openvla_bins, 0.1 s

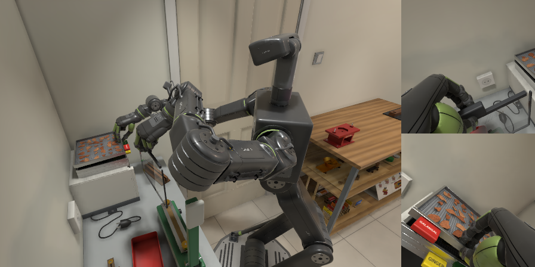R -363 27 1018, -35 87 34, -83 -11 -54, 0, tips 15 41 123, 24 55 126, 6 55 126, -9 40 59, -21 39 54. L -173 42 731, -21 73 65, 85 -20 49, 7, tips 15 -37 124, 23 -59 125, 6 -59 125, -10 -43 56, -22 -42 51. Base. Camera 814, -1 -86 -51

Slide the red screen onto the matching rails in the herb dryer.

128 128 127 129 127 129 0 128 128 128 128 128 128 128 128 128 128 128 128 128 128 128 128 128 128 128 128 128 0 128 128 128 128 128 128 128 128 128 128 128 128 128 128 128 128 128 128
